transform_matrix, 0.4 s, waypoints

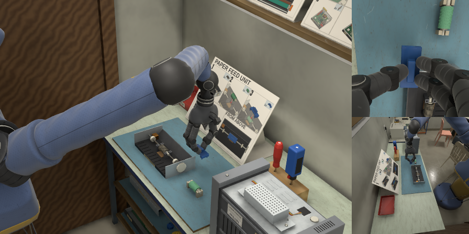R 742 -300 890, -7 1 -100, -99 7 7, 9, tips 0 -14 175, 15 18 179, -15 18 179. Camera -227 -1510 1971, 49 69 -53, 82 -58 0
matrix: -0.071 -0.995 -0.071 0.742 -0.997 0.071 0.007 -0.300 -0.002 0.071 -0.997 0.890; gripper: 0.009; thumb: 0.000 -0.014 0.175; index: 0.015 0.018 0.179; middle: -0.015 0.018 0.179

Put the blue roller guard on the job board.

matrix: -0.081 -0.997 -0.008 0.760 -0.997 0.081 0.002 -0.350 -0.001 0.008 -1.000 0.846; gripper: 0.000; thumb: 0.000 0.009 0.163; index: 0.015 -0.005 0.169; middle: -0.015 -0.005 0.169
